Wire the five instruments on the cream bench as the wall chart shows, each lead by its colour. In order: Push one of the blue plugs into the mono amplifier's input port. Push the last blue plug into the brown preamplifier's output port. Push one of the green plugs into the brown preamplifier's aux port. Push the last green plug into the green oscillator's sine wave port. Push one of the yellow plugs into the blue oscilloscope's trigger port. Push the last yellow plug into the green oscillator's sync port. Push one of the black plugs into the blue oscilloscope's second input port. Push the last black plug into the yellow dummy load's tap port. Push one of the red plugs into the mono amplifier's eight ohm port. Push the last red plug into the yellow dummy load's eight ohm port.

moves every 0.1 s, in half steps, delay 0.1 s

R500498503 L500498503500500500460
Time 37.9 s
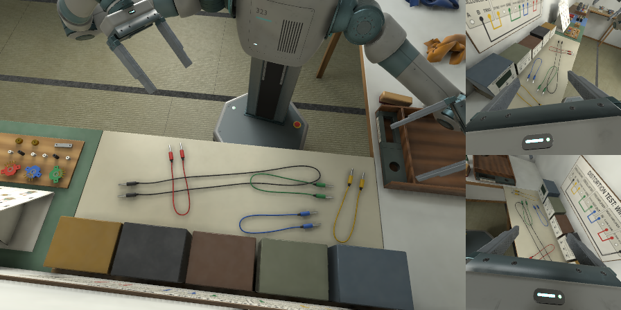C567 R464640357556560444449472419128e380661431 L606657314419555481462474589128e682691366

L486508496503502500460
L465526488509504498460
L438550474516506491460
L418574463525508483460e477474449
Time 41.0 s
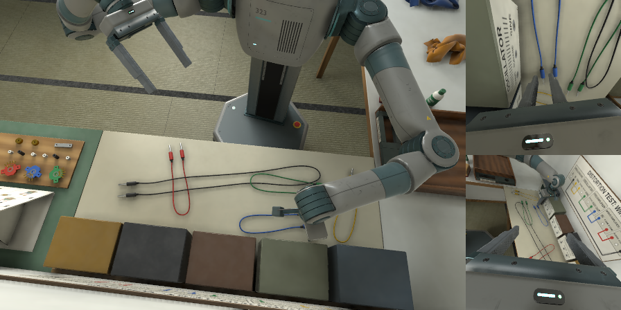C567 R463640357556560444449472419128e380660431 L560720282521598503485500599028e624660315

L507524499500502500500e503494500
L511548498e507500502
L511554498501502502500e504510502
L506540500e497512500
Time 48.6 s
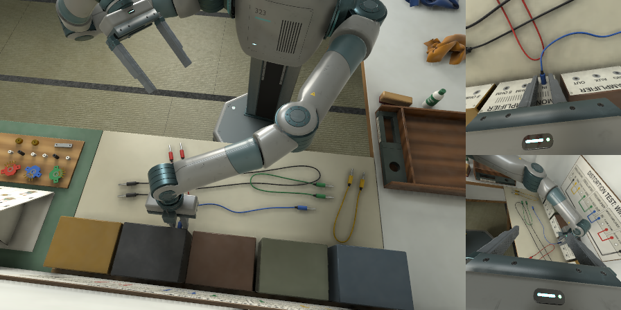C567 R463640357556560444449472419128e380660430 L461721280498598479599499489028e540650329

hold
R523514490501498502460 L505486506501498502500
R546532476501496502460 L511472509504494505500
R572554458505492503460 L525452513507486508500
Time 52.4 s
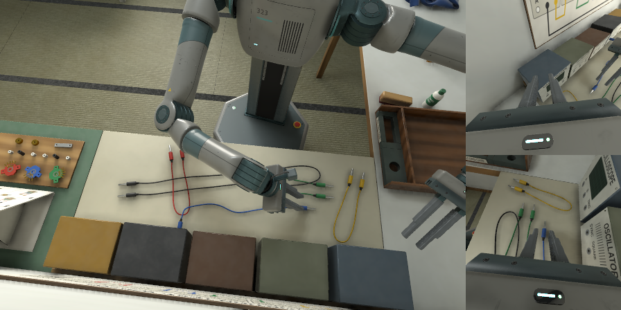C567 R555719298564577493489500401028e454692361 L609677263444557440427500568028e695650373

hold
hold
hold
R513522497500498500500
R526544493
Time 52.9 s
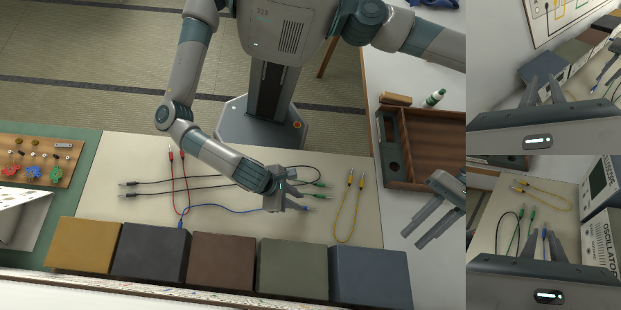C567 R556719298564577493489500401028e455692360 L609677263444557440427500568028e695650373

R526552493
R513540497 L500498503
R501526502
R498514504
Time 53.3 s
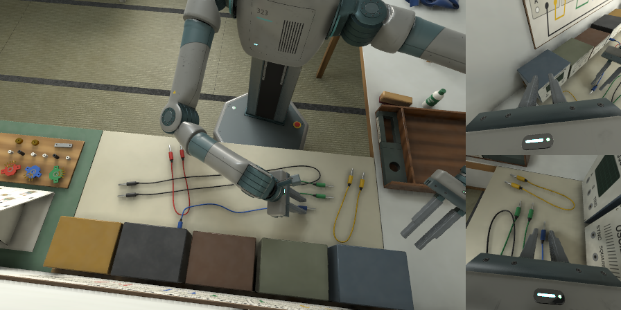C567 R559727297564577494490500400028e459696361 L609677263444557440427500568028e695650373

R497506503
hold
hold
R498498501498498501472
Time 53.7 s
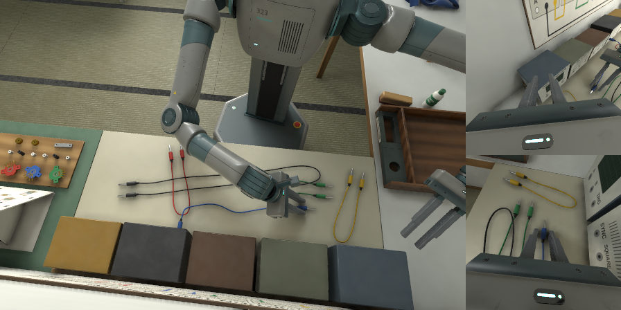C567 R559729297564577494490500400028e458696361 L609677263444557440427500568028e695650373

hold
R500496503
hold
hold
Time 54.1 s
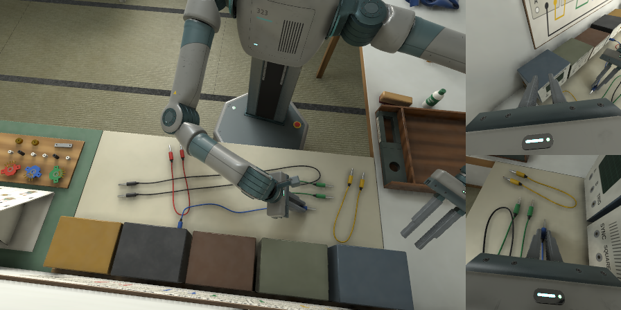C567 R559729297564577494491500400012e459696361 L609677263444557440427500568028e695650373

hold
R487476501500506500500
R473452500502512499500
R453418498504524502500
R438394501507536502500e452460497
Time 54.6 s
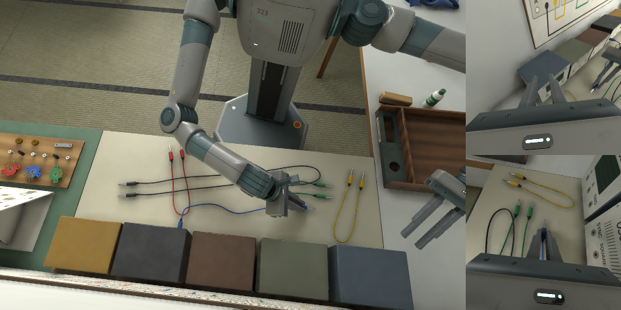C567 R556724296563577491486500401012e454693361 L609677263444557440427500568028e695650373

R428380502511550504500
R417382506515560502500
R404392509514566501500
R393410514513572499500
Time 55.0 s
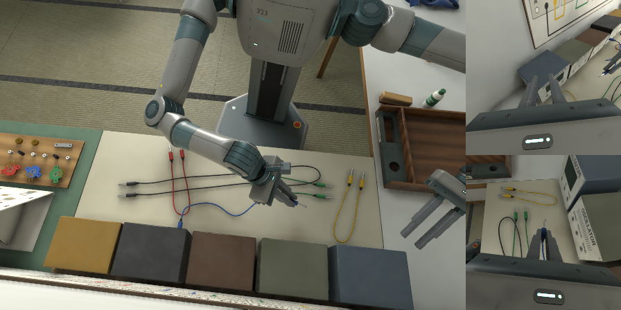C567 R543703297557579477455506411012e443684361 L609677263444557440427500568028e695650373

R377442517509576498500
R367476520504578499500
R364514520498578501500
R367542518495578504500
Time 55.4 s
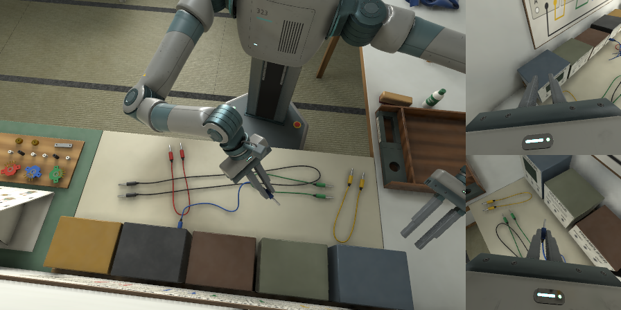C567 R521694299541580457420510441012e428682369 L609677263444557440427500568028e695650373

R373564512492574507500
R381578506489570509500
R388586496491564511500
R399586484492556509500
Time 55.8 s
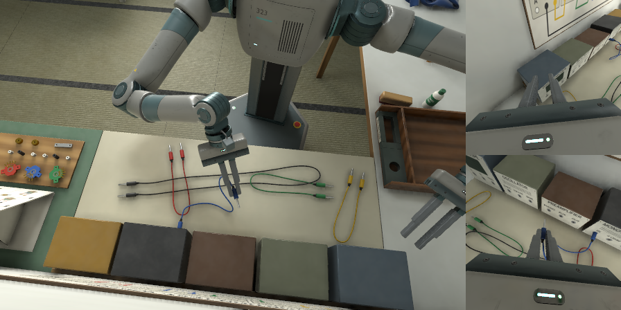C567 R498706301514578440402505483012e420690378 L609677263444557440427500568028e695650373

R422570475495542507500
R450552470497528505500
R474530470498516504500
R488518474500510503500
